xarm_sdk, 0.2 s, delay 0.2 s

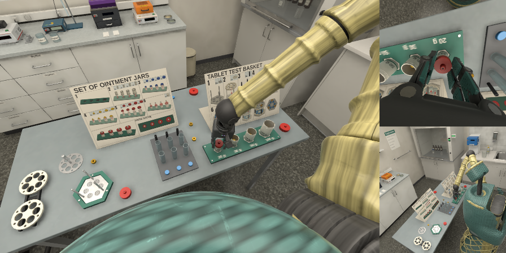R 476 -293 960, 12 -6 -99, 45 89 0, 36. Base. Head -20 51. Camera 122 -26 1602, 59 -21 -78, -34 -94 0
arm.set_servo_cartesian([476.1, -293.3, 960.4, -180.0, 7.5, 153.1])
arm.set_gripper_position(270)
base.move(0.0, 0.0, 0.0)
head.move(-19.6, 51.3)

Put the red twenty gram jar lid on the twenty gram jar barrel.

arm.set_servo_cartesian([480.4, -295.6, 957.4, -179.9, 3.5, 153.1])
arm.set_gripper_position(0)
base.move(0.0, 0.1, 0.0)
